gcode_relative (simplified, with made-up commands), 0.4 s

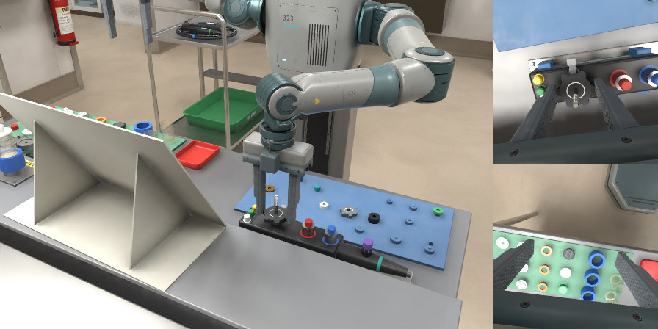R 344 -496 1131, 0 0 -100, 0 100 0, 128. L 739 169 940, 0 0 -100, 2 100 0, 58. Base. Camera 1447 462 1520, -76 -39 -52, -45 89 -1

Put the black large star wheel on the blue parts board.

T2 G91 G1 X0.4 Y0.1 Z45.4 A0.0 B0.0 C0.0 S48.5
